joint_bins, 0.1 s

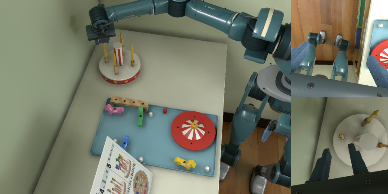R joints 92 104 -92 56 -112 91 94, 115 -820 991, -31 -23 -92, -61 79 1, 34. L joints 100 8 -86 102 -79 93 -85, 349 -47 1060, 0 0 -100, 0 -100 0, 110. Torso joints 414. Base. Camera 877 -272 1870, -53 -24 -82, -40 91 -1

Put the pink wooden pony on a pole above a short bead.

128 131 129 144 136 123 113 78 128 128 128 128 128 128 128 255 128 128 128 128
